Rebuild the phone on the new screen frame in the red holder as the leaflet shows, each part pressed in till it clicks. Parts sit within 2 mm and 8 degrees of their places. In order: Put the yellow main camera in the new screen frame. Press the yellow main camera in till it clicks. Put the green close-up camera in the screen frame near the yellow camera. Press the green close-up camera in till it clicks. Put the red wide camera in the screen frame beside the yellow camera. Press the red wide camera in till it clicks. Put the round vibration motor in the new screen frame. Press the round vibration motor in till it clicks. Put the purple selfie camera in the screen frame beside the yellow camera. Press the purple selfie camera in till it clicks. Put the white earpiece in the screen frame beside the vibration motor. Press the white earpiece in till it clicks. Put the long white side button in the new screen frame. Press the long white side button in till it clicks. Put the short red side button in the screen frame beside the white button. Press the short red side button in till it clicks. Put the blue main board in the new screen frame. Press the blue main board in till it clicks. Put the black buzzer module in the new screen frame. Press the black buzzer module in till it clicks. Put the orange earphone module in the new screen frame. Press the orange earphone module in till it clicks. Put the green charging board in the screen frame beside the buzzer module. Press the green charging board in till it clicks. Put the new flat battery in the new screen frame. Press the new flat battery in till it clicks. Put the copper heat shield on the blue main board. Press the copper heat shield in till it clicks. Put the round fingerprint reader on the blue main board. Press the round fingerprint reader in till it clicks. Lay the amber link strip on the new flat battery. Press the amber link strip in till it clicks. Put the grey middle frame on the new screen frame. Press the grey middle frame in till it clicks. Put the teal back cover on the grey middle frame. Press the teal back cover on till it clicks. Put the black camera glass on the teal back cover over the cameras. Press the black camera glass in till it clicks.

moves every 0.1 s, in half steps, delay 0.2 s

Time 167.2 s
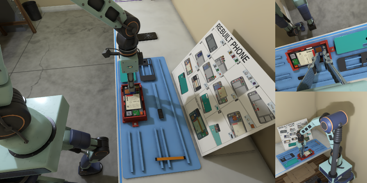C551 R488631364500600499488501599014e433503327

R500514500
R500512498
R500514498
R500518500
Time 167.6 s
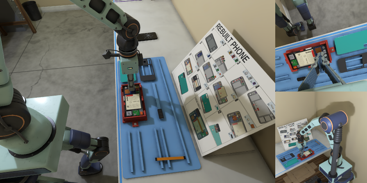C551 R488633365500600499488501599000e434504327

R500522500
R500524500
R500526500500500500500
hold
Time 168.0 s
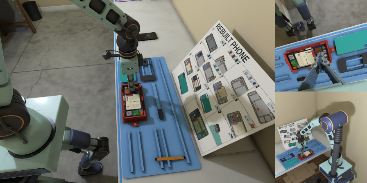C551 R488633365500600499488501599000e435504328

hold
R500518498
R500508498
hold
